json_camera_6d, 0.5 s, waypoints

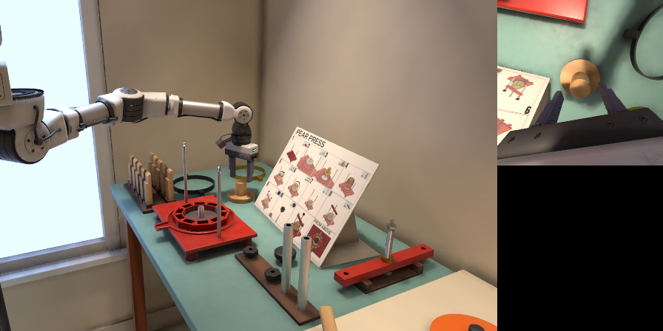R -26 37 1456, -1 94 33, -77 -22 60, 66. Base. Camera 1349, 2 -95 -32
{"arm": {"position": [-0.026, 0.037, 1.456], "rotation": [-0.639, 0.248, -0.728, -0.769, -0.222, 0.600], "gripper": 0.066}, "base": [0.000, 0.000, 0.000]}

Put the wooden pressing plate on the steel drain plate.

{"arm": {"position": [-0.025, 0.077, 1.470], "rotation": [-0.639, 0.249, -0.728, -0.769, -0.221, 0.600], "gripper": 0.066}, "base": [0.000, 0.000, 0.000]}
